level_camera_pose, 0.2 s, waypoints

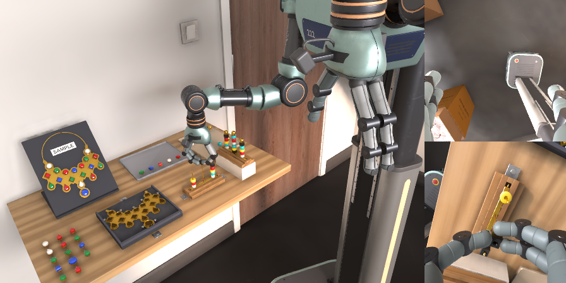R -87 640 982, 0 100 0, -90 0 44, 5, tips 0 -12 129, 12 6 130, -12 12 131. L 163 244 427, 0 100 0, -29 0 96, 126, tips 0 75 145, 12 -74 147, -12 -74 147. Base. Camera 739, -4 49 87, 100 8 0
R478660495500600500410500544005t500500500i500500500m500500500 L541561357500600500471500596126t500500500i500500500m500500500 B500500500

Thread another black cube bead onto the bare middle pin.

R478664495500600500410500544000t500502499m500496499
